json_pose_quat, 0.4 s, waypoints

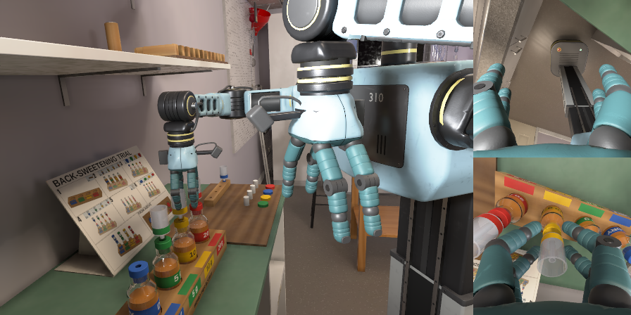R 468 -180 215, 1 -1 -100, 19 98 -1, 24, tips 19 -20 131, 19 20 131, -19 22 132, -19 -22 132. L 331 201 330, 0 0 -100, 0 -100 0, 112, tips 19 66 131, 19 -66 131, -19 -66 131, -19 66 131. Base. Camera 517 514 485, -24 -94 -25, -96 26 -6
{"right": {"position": [0.468, -0.180, 0.215], "rotation": [0.005, 0.097, 0.995, -0.004], "gripper": 0.024, "thumb": [0.019, -0.020, 0.131], "index": [0.019, 0.020, 0.131], "middle": [-0.019, 0.022, 0.132], "ring": [-0.019, -0.022, 0.132]}, "left": {"position": [0.331, 0.201, 0.330], "rotation": [0.000, -1.000, 0.000, 0.001], "gripper": 0.112, "thumb": [0.019, 0.066, 0.131], "index": [0.019, -0.066, 0.131], "middle": [-0.019, -0.066, 0.131], "ring": [-0.019, 0.066, 0.131]}, "base": [0.000, 0.000, 0.000]}

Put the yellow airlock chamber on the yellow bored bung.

{"right": {"position": [0.468, -0.180, 0.203], "rotation": [0.004, 0.097, 0.995, -0.004], "index": [0.019, 0.021, 0.131], "middle": [-0.019, -0.012, 0.116], "ring": [-0.019, 0.011, 0.116]}, "left": {"position": [0.330, 0.201, 0.331]}}
